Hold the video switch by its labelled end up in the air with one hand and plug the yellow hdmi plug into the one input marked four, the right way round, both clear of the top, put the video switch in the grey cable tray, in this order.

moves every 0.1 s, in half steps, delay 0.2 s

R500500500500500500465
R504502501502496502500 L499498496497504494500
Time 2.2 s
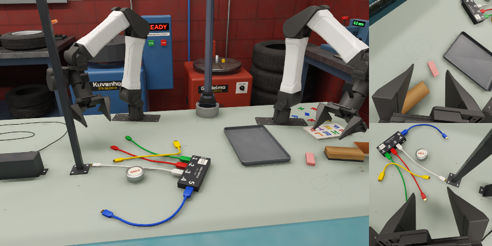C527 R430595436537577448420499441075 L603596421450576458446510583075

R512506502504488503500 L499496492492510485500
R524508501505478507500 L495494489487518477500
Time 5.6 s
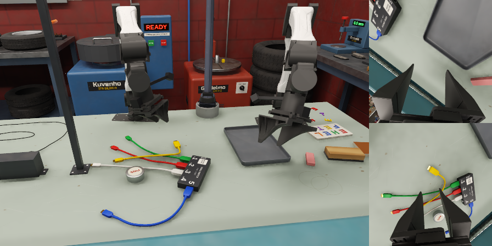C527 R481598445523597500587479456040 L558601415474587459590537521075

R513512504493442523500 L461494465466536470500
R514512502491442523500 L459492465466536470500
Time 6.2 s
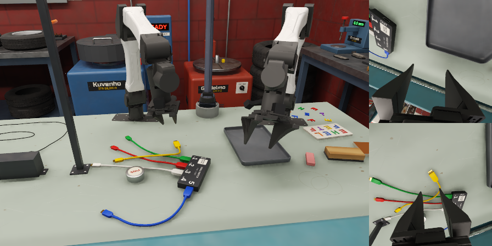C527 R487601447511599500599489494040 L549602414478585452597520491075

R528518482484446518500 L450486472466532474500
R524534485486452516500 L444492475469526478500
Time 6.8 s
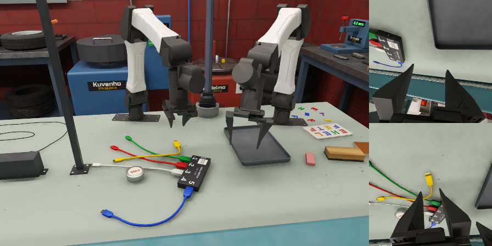C527 R492605447502600495597499526040 L538603415479580444595503469075

hold
hold
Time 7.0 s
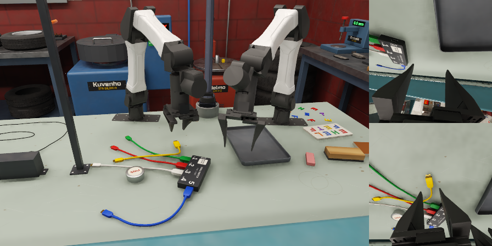C527 R491610448500600497596501529040 L535605415480580444594500467075

R500518488496496502500
hold
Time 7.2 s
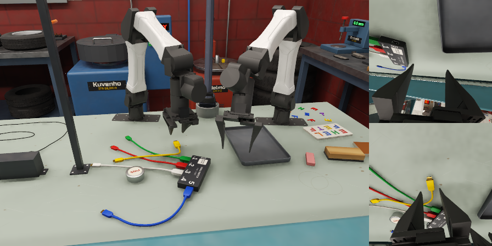C527 R491611448501600496596501529040 L534606414480579443595500467075

hold
R497524490497502504500
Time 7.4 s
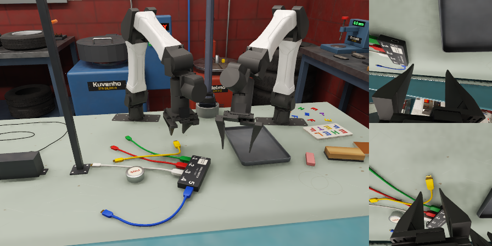C527 R492611447501600495596501529040 L534605414480579442595500468075

R500536482494508503500
R499554478494514503500
R499572478
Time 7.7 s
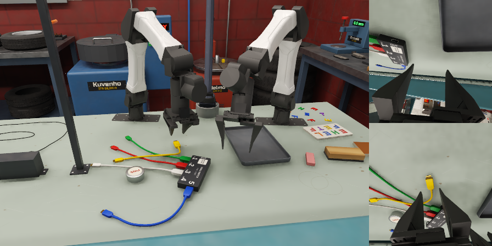C527 R492611447501600494596501529040 L534605414480579442595500468075

R498578484497514504500
R497574488499510504500
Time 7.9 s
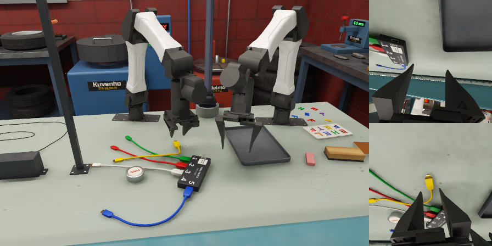C527 R492614446501600494596501527040 L534605414480579442595500468075

R495562491
R495548493498506502500
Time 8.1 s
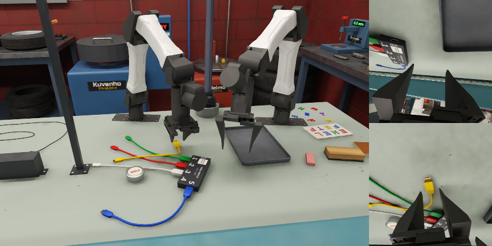C527 R492619446499600495597502525040 L534605414480579442595500468075

R495536493498506502500
hold
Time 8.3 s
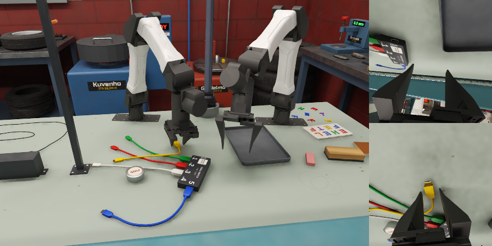C527 R492622446499600495597502525040 L534605414480579442595500468075

hold
R497532494502502500500
R499534496503498496460
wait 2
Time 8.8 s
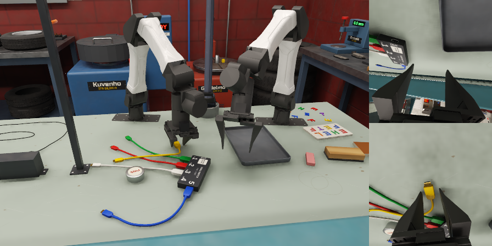C527 R492622446499600495597502525040 L534605414480579442595500468075

hold
hold
